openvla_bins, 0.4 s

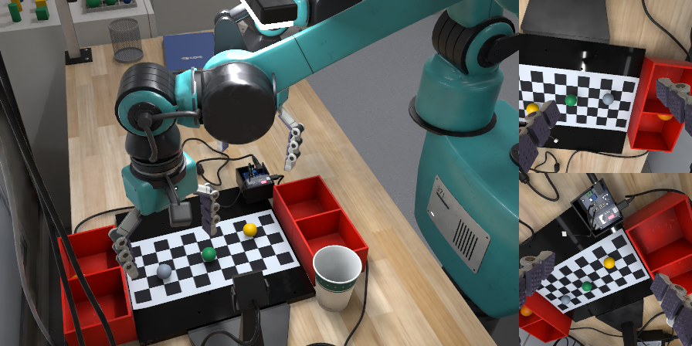R -7 -25 920, -7 85 52, 90 27 -33, 116. L -126 112 761, 0 76 65, -79 40 -47, 116. Camera 716, 0 -76 -65

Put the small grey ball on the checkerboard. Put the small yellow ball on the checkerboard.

done
